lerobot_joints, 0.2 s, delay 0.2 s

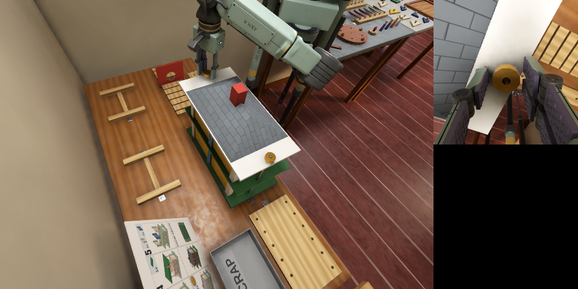R joints -11 111 64 100 63 110 -76, 533 -303 305, 0 0 -100, -40 -92 0, 38. Torso joints 610. Base. Camera 1119 -164 771, -54 -7 -84, -23 97 7
{"j1.pos": -10.6, "j2.pos": 110.8, "j3.pos": 63.8, "j4.pos": 100.5, "j5.pos": 63.1, "j6.pos": 110.1, "j7.pos": -75.9, "grip.pos": 31, "t1.pos": 609.7, "forward.pos": 0.0, "left.pos": 0.0, "turn_left.pos": 0.0}

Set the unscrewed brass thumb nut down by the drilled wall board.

{"j1.pos": -10.7, "j2.pos": 111.0, "j3.pos": 63.9, "j4.pos": 100.7, "j5.pos": 63.2, "j6.pos": 109.9, "j7.pos": -24.4, "grip.pos": 31, "t1.pos": 609.8, "forward.pos": 0.1, "left.pos": 0.1, "turn_left.pos": 0.0}
